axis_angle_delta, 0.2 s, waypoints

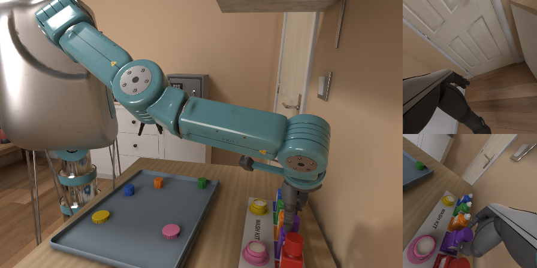R 452 -596 116, 0 1 -100, 82 58 0, 24, tips 15 20 124, 15 74 125, 7 43 74. L 335 368 44, 0 0 -100, -100 0 0, 96, tips 15 12 123, 21 -106 124, 4 -106 125. Base. Camera 111 -915 419, 37 89 -28, 93 -38 2

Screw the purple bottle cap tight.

right position: 0.1 0.0 -0.1; rotation: -0.07 0.03 -1.00 4.6; gripper: 0.9; thumb: 0.0 1.1 0.0; index: 0.0 -1.2 0.0; middle: 0.0 0.0 0.0
left position: 0.0 0.0 0.0
base: 0.0 0.0 0.0
